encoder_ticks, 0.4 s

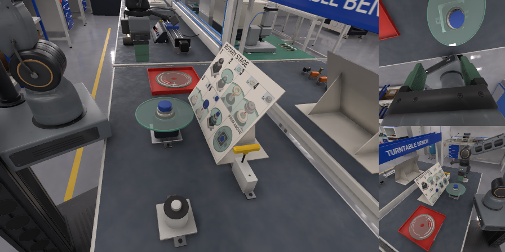R joints 20 -15 128 0 67 3, 320 -97 288, 0 0 -100, -40 -92 0, 75. Torso joints 557. Base. Camera 51 -678 511, 50 60 -63, 80 -60 6
2279,1873,3505,2046,2810,2087,75,557,0,0,2048

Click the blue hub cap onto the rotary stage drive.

done
